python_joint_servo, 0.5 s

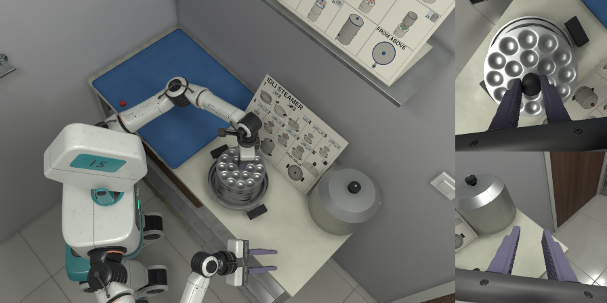R joints 112 67 -88 126 -119 71 85, 553 -256 1099, 84 5 -54, -16 -93 -34, 38. L joints 113 19 -89 67 -73 106 -135, 521 115 1059, 0 0 -100, 9 100 0, 31. Torso joints 289. Base. Camera 290 -518 2394, 12 45 -88, 99 -15 6
right.servo_j([1.957, 1.161, -1.544, 2.195, -2.073, 1.242, 1.480])
right.gripper.move(0.038)
left.servo_j([1.971, 0.337, -1.560, 1.173, -1.266, 1.845, -2.355])
left.gripper.move(0.031)
torso.move(0.289)
base.move(0.000, 0.000, 0.000)

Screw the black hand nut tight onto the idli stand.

right.servo_j([1.956, 1.160, -1.545, 2.192, -2.073, 1.240, 1.479])
left.servo_j([1.937, 0.333, -1.514, 1.171, -1.309, 1.863, -2.873])
left.gripper.move(0.000)
